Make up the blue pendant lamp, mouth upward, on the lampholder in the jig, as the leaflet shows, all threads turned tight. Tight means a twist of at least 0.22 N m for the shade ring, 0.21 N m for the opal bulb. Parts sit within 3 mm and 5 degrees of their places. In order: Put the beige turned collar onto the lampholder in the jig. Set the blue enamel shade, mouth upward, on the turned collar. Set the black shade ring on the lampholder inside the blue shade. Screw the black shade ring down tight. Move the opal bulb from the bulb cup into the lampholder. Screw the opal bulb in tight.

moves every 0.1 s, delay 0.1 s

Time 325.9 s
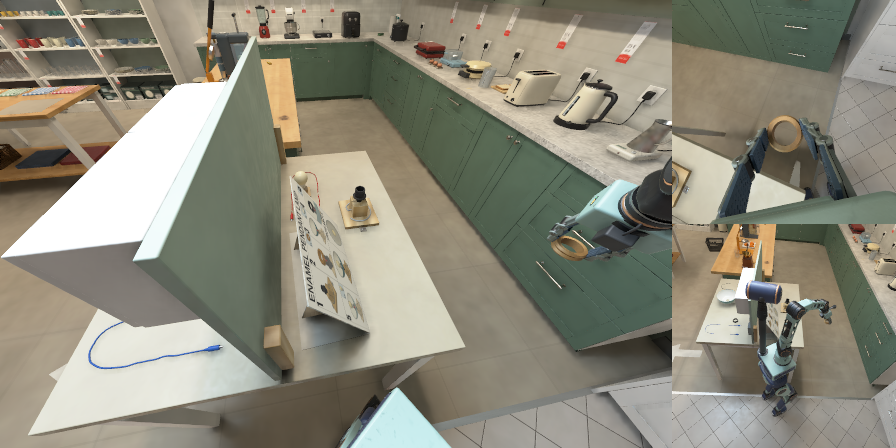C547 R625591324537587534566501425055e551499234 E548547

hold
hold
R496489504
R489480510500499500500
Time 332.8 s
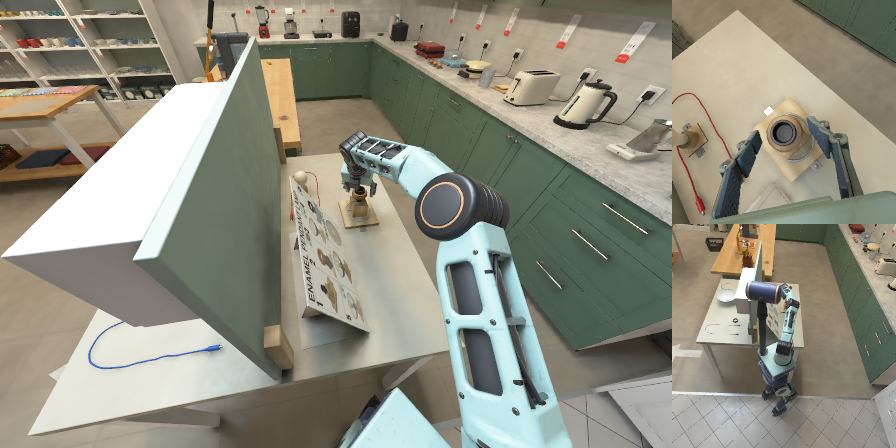C547 R524632422515587547595500469080e543553309 E548547

hold
hold
R500489499499500500480
R501478498
R504470490499500500500
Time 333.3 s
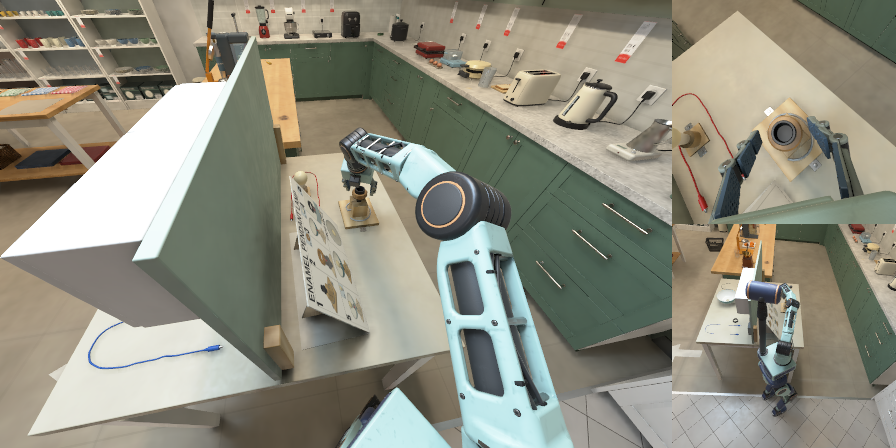C547 R524629422515587546595500469077e543552309 E548547

R510469481498500501500
R518475468496500502500
R524483458495500502500
R526489453495500502500
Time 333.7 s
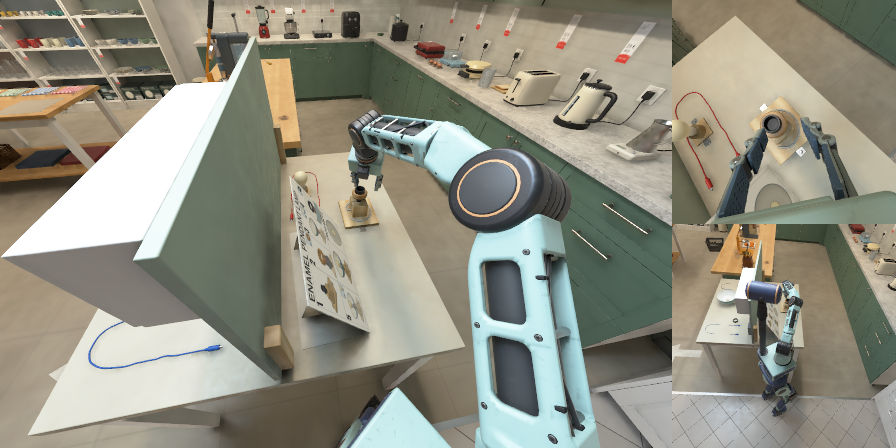C547 R529617411514589543595501469060e548540302 E548547

R526493451494501502500e526468469
R526495450493501502500e525473469
R526496452492500502500
R526497451492500502500
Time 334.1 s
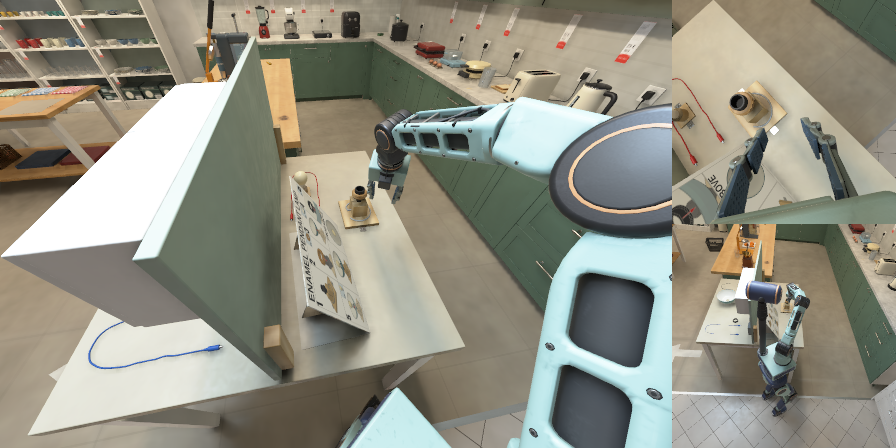C547 R541614389512592536595501468060e560525287 E548547

R526498451492501503500
R526498451492501503500
R527499451492500502500
R526499451492500502500
